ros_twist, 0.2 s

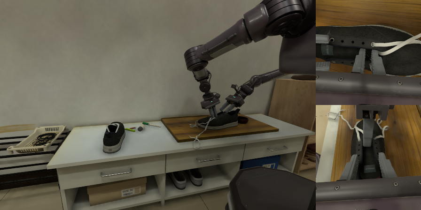R 490 28 532, -2 77 -64, 100 2 0, 40. L 487 101 496, -14 -35 -93, -5 94 -34, 12. Base. Camera -331 704 808, 94 -25 -25, -25 -97 2

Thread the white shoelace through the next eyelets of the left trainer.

right_twist: {linear: {x: 0.000, y: 0.000, z: 0.000}, angular: {x: 0.00, y: 0.00, z: 0.00}}
right_gripper: {position: 0.040}
left_twist: {linear: {x: -0.002, y: 0.001, z: 0.000}, angular: {x: 0.00, y: 0.01, z: -0.02}}
left_gripper: {position: 0.000}
cmd_vel: {linear: {x: 0.000, y: 0.000}, angular: {z: 0.00}}
